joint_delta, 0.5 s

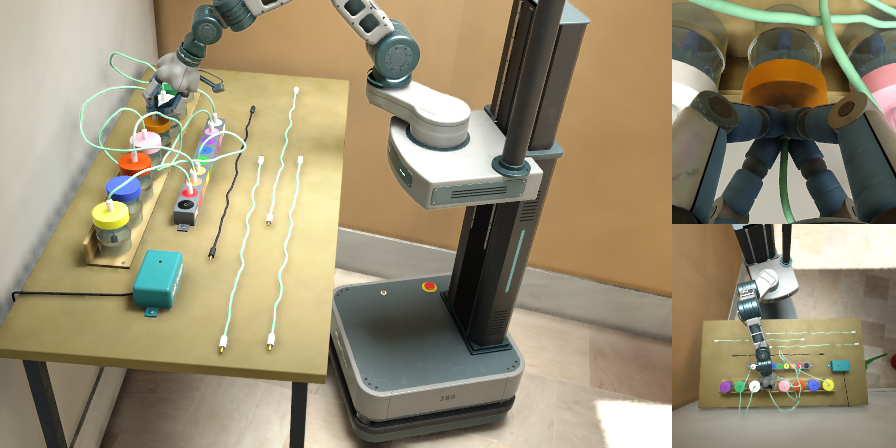R joints 56 -54 35 89 8 27 -37, 715 -199 134, 48 -14 -87, 78 51 35, 7, tips 0 -10 154, 9 0 154, 0 16 157, -15 0 157. Torso joints 582. Base. Camera 734 1453 1049, -23 -76 -61, -97 24 6

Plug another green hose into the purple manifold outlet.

R521372301675635530362523t500486504i516500504m500509500r490500500 B500500500
